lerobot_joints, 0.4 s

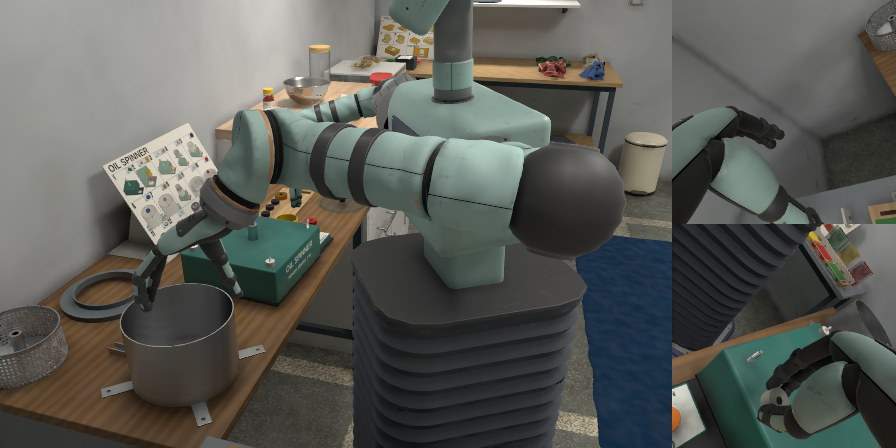R joints -37 74 22 96 145 -92 -73, 216 -508 894, 0 0 -100, 19 98 0, 13, tips 13 25 104, 20 49 105, 6 52 105. L joints 101 96 -82 123 103 -73 71, 461 294 1143, 0 -1 -100, -100 8 0, 81, tips 13 10 103, 18 -89 104, 3 -90 105. Torso joints 286. Base. Camera 423 878 1501, -20 -88 -43, -97 23 -1
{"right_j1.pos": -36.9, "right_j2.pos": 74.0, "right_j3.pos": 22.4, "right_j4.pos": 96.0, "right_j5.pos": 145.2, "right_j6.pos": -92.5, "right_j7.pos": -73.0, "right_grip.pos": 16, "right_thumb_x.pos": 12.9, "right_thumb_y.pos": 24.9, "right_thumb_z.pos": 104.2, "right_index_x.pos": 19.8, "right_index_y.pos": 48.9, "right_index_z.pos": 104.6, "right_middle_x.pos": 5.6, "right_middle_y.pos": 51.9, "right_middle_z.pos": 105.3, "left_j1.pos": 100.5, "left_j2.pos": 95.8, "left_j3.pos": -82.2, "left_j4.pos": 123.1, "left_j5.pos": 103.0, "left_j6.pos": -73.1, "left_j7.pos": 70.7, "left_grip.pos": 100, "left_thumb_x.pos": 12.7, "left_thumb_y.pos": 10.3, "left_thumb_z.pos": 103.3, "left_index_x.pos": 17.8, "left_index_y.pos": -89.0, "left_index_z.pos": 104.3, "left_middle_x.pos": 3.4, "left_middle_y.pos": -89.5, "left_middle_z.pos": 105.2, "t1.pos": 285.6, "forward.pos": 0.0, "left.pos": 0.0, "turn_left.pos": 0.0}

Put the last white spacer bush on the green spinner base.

{"right_j1.pos": -36.7, "right_j2.pos": 73.8, "right_j3.pos": 22.2, "right_j4.pos": 95.2, "right_j5.pos": 145.5, "right_j6.pos": -92.9, "right_j7.pos": -73.6, "right_grip.pos": 1, "right_thumb_x.pos": 13.3, "right_thumb_y.pos": 37.6, "right_thumb_z.pos": 100.6, "right_index_x.pos": 18.9, "right_index_y.pos": 44.5, "right_index_z.pos": 103.0, "right_middle_x.pos": 5.2, "right_middle_y.pos": 43.7, "right_middle_z.pos": 101.9, "left_j1.pos": 101.0, "left_j2.pos": 95.5, "left_j3.pos": -82.1, "left_j4.pos": 123.6, "left_j5.pos": 103.0, "left_j6.pos": -73.8, "left_j7.pos": 71.6, "left_grip.pos": 100, "left_thumb_x.pos": 12.7, "left_thumb_y.pos": 10.3, "left_thumb_z.pos": 103.3, "left_index_x.pos": 17.8, "left_index_y.pos": -89.0, "left_index_z.pos": 104.3, "left_middle_x.pos": 3.4, "left_middle_y.pos": -89.5, "left_middle_z.pos": 105.2, "t1.pos": 285.6, "forward.pos": 13.9, "left.pos": 34.7, "turn_left.pos": 0.1}
